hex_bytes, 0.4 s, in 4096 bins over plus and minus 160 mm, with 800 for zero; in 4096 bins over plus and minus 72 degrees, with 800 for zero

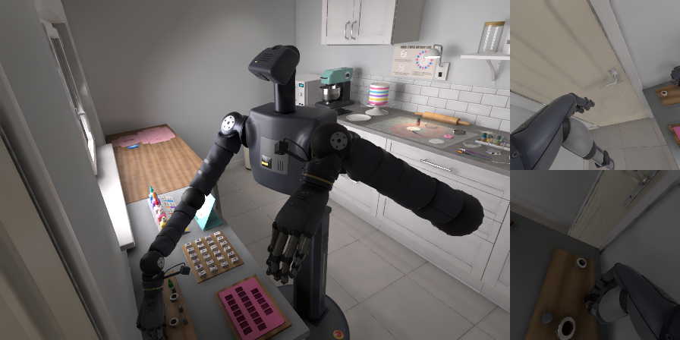R -343 819 570, 0 100 0, 7 0 -100, 5, tips 15 32 124, 16 59 125, 7 44 64, -10 41 57, -21 40 52. L 44 386 424, 0 100 0, 67 0 74, 96, tips 15 12 123, 21 -106 124, 4 -106 125, -13 -107 122, -28 -104 102. Base. Camera 860, -3 44 90, 100 7 0

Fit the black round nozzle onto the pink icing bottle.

7CA7046978047FE929FFF80080080080080080080180D7F87F981F7F07FA80F7F9800800800800800800000800800800800800800800800800800800800800800800800800800
